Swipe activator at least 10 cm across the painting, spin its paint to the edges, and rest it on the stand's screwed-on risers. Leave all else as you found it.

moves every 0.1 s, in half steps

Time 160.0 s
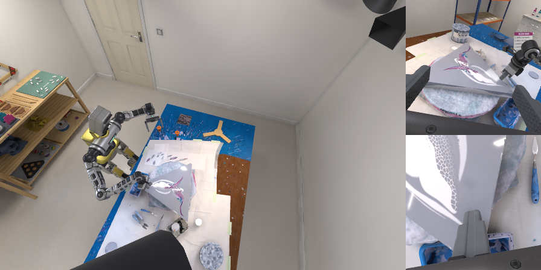C556 R414891371521597491481495402000e339860348 L425818471536529411407500462110e389859562

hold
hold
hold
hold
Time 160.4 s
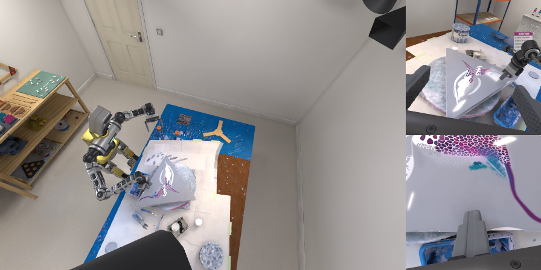C556 R414891371521597491481495402000e339860348 L425818471536529411407500462110e389859562

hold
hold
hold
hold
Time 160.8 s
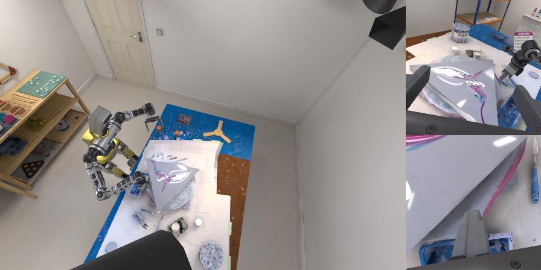C556 R414891371521597491481495402000e339860348 L425818471536529411407500462110e389859562

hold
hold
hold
R491508563503498500500
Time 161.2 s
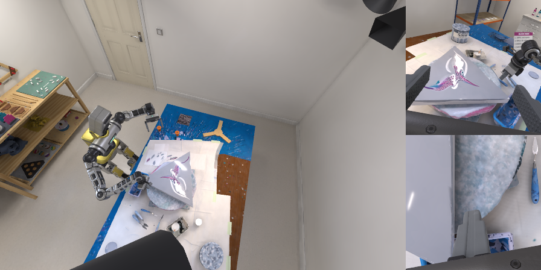C556 R413891372521597491481495402000e339860348 L425818471536529411407500462110e389859562

R491522633507494498500
R527558692514490497500
R571586720518488495500
R614570694515490487500
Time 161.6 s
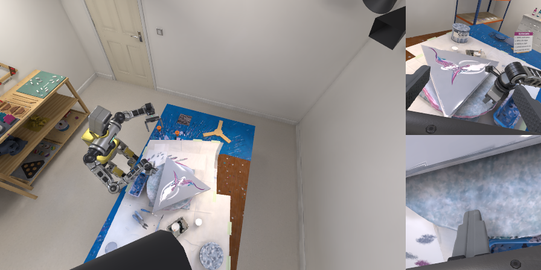C556 R423905414524597503489506401000e354869363 L425818471536529411407500462110e389859562

R645536649511492477500
R652514604507496469500
R641506560503500462500
R621506525500502462500
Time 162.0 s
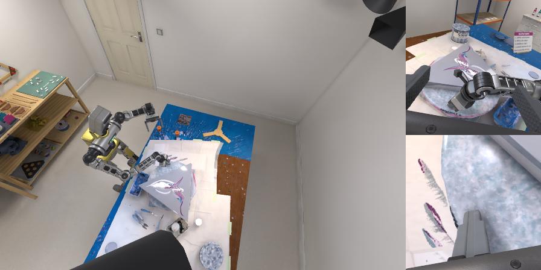C556 R454906434548588507493512401000e369868388 L425818471536529411407500462110e389859562

R599506505500502467500
R578506493499502475500
R558508488498502482500
R542508487498502487500
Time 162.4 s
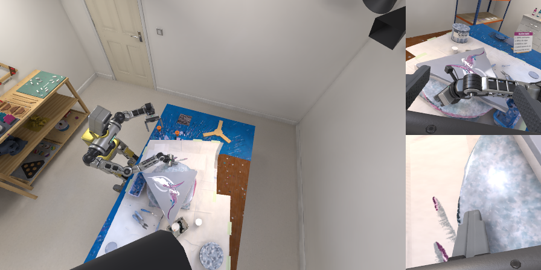C556 R470906434563578506494512401000e371866397 L425818471536529411407500462110e389859562

R528508488500502492500
R517508491500502494500
R508508491
hold
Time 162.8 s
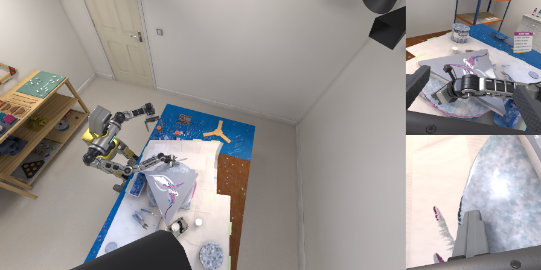C556 R473906433566575506494513401000e372865399 L425818471536529411407500462110e389859562

hold
R494508495497508506500
R486510498495518512500
R479510499492526514500
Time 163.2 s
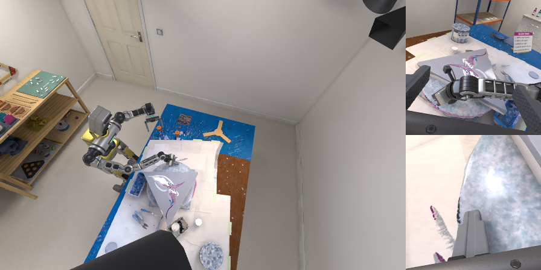C556 R471906434563578498485510402000e373864401 L425818471536529411407500462110e389859562

R475510501492530514500e511482532
R470510502492534517500e508472535
R462508503492532517500e508476529
R439508501496522516500e499498483
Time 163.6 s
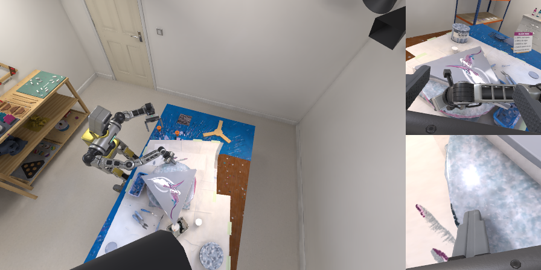C556 R463906435552583480463501407000e374859407 L425818471536529411407500462110e390859562

R418508494502510513500e489516432
R410508485503502511500
R411508478502498510500
R415508468503496508500
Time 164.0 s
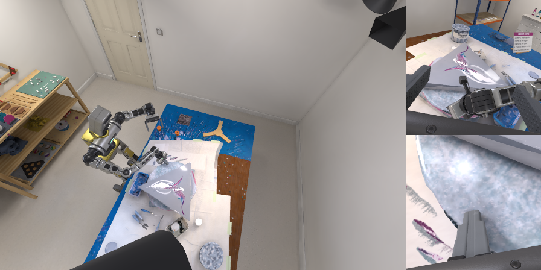C556 R444906433546587481462500407000e371863392 L425818471536529411407500462110e390859562

R418508459503494508500
R420508450502492507500
R426508445500490506500
R433508437500490506500
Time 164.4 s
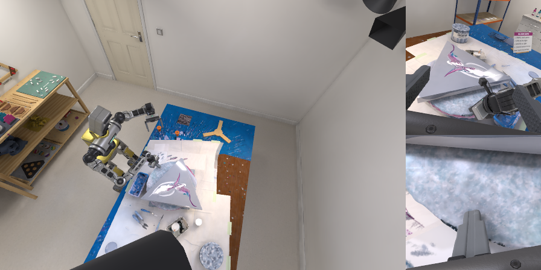C556 R428907423545588486469500405000e363866374 L425818471536529411407500462110e390859562

R438508431500490503500
R444508426500490503500
R451508424500490503500
R464508433499490501500
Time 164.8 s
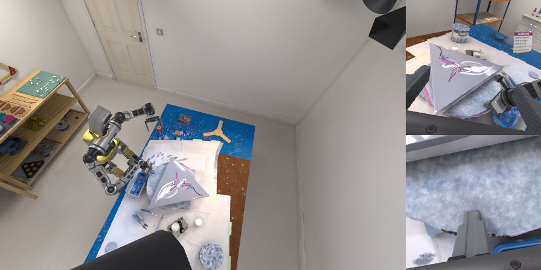C556 R416907408545589489476501403000e350866358 L425818471536529411407500462110e390859562

R474508449499492501500
R485508469
hold
hold
hold
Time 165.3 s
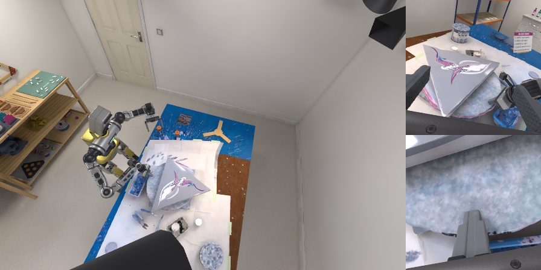C556 R414907403546588490479500402000e344865352 L425818471536529411407500462110e390859562

hold
R498482496 L508520488506500503500
R498452496 L518542475514500505500
R503420497 L524558465520500508500
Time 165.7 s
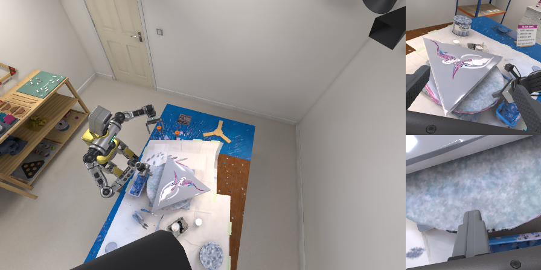C556 R414900403545589490479500402000e345863352 L428824468535536414407500462110e391859560

R503410494500498500514 L528570461524500509500
R512426467500488497500 L530576459526500510500
R522454436501478496526 L530576457526500510500
R528478417501472493500 L528576455526502510500
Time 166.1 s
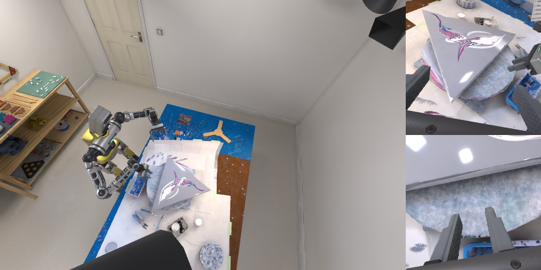C556 R417886394548588496491501400032e342856348 L434841458531555422407500463110e396859552

R529494410501468490517 L528576458526502510500
R529500407501466490500 L528576461527500509500
R531500406503466491517 L530574459526500508500
R531500406501466490500 L530574459524500509500
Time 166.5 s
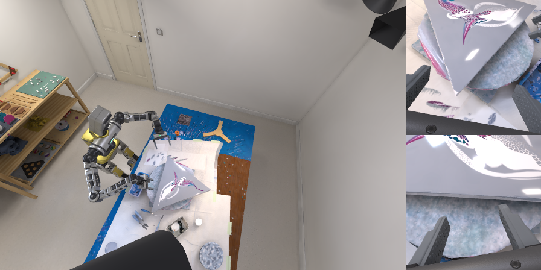C556 R424885373553584511516503401066e330855342 L441858449526571435407500464110e401859541

R529500407501466490518 L530574459526500510500
R528502408501468490500 L528574461526500510500
R528500408501468490517 L528574461526500510500
R528500408501466490500 L528574461526500510500
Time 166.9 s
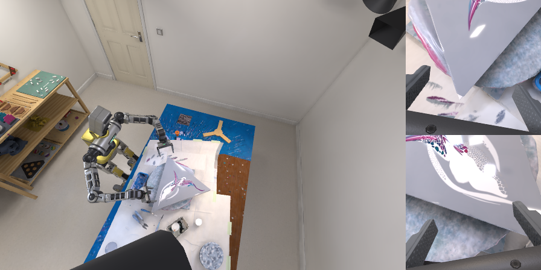C556 R430885353555580526540502408101e329856341 L447874440519585450407500464110e405858527

R529500410501466490509 L528570461526500508500
R524500424500472492500 L522558468521500506500
R516502444498480493500 L516542477514498505500
R507500471 L510522490
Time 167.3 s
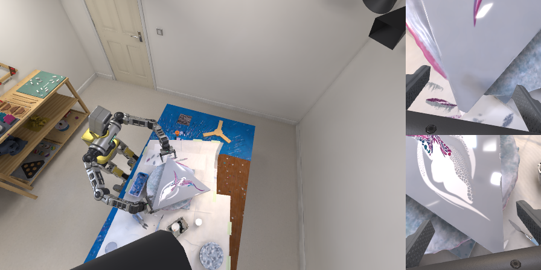C556 R435885338553576536556500417110e339854346 L451886434514592463407500464110e406856513

L503506497503500500500
hold
hold
R500502497
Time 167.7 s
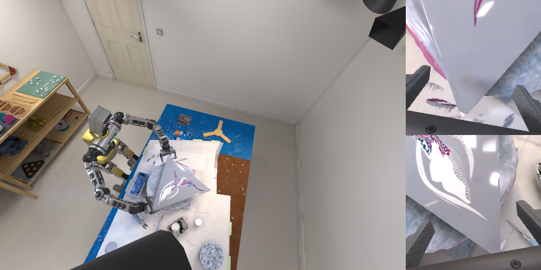C556 R435885338553577536556500417110e340854346 L452886434514592464407500464110e406856512

hold
R499514501 L500516503
R496540502 L499540504
R494562500501500501500 L500562506499500501500
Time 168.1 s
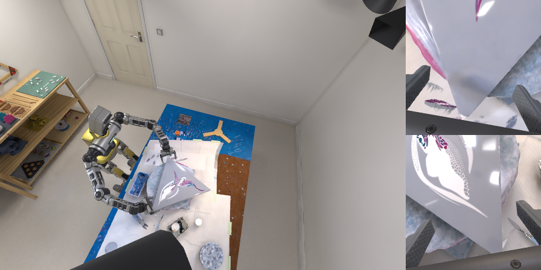C556 R434891338553577536556500417110e339856346 L451892435514592464407500464110e405858513

R496574502 L500574506
R497568506 L500568503
R503548508 L503548494
R508526512 L504526487
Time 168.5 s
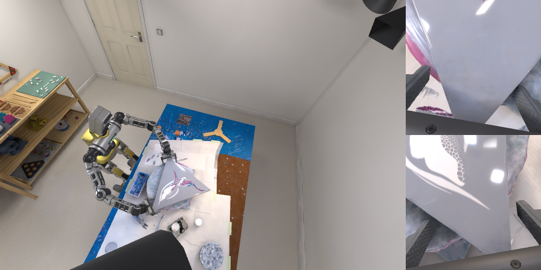C556 R434904339553577536556500417110e338861347 L452904434514592463407500464110e404865513

R509510514 L505510486
R505502513500498500500 L497502492
R495498512500496500500 L483498501500496500500e495514509
R486500512500494500500 L468500511500494500500
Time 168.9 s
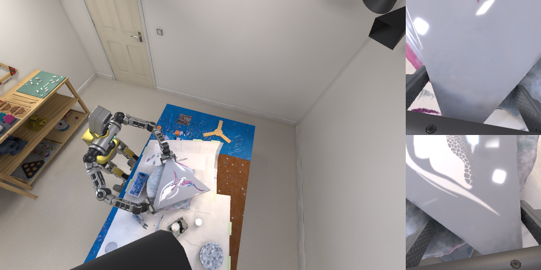C556 R434904342552577537558500418110e339862348 L450905433515592463407500462110e403866512

R481498512500492500500 L458500516500492500500
R479500516500490500500 L450500516500490500500
R478500518500488500500 L447500516500490500500
R478500518500488500500 L447500516499492501500
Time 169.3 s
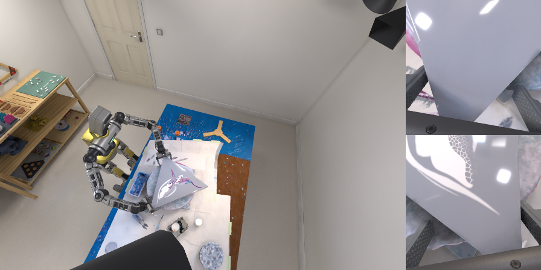C556 R430905345550577541563500423110e334863346 L439905437518592465411500455110e402870520

R479498519500488500500 L447500516499492501500
R479498519501488501500 L448500515499492501500
R481498518501488501500 L448502515500492503500
R482500519501488499500 L448502515500492503500
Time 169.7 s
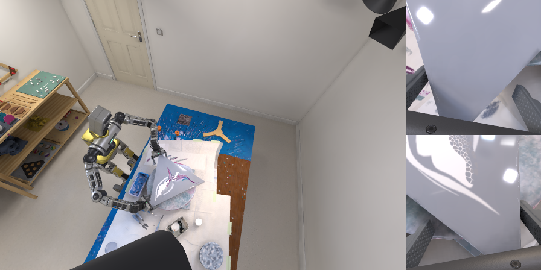C556 R425904348546577544569500428110e331863344 L428905441520592466414500449110e400873527

R481500520501488499500 L447502513499492501500
R480498522500488500500 L445502515499492501500
R481498520500488500500 L447502513500492503500
R482498522501488501500 L448502515501492501500
